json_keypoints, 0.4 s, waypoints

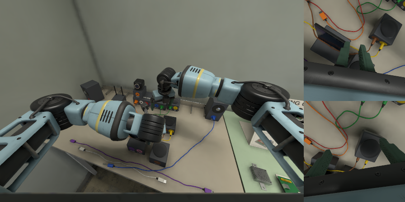R 561 -57 172, 14 4 -99, 30 -95 0, 106. L 405 8 171, 57 4 -82, 9 -100 2, 21. Base. Head 0 40. Camera 112 0 591, 76 0 -64, 0 -100 0
{"right": {"points": [544.2, -62.1, 290.6, 541.5, 3.0, 171.8, 579.7, -117.0, 172.0]}, "left": {"points": [336.8, 3.9, 269.5, 406.4, -12.4, 170.9, 402.8, 28.7, 170.2]}, "base": [0.0, 0.0, 0.000], "head": [0.001, 0.701]}

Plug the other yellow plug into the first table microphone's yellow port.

{"right": {"points": [544.4, -62.4, 290.3, 541.8, 2.8, 171.5, 580.0, -117.1, 171.6]}, "left": {"points": [337.2, 3.7, 268.9, 406.8, -12.4, 170.3, 403.2, 28.7, 169.6]}, "base": [-23.7, -14.4, 0.198]}
